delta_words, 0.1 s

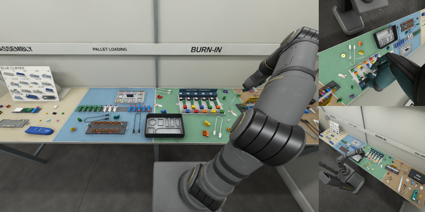R 425 307 388, 59 71 39, -77 64 0, 0, tips 15 29 91, 16 46 92, 6 38 53. Base. Head 0 48. Camera 698, 0 74 67, 100 0 0

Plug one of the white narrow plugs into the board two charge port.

R right 0 tipaway 0 close 1t502515491i502485490m500500500 B505547501
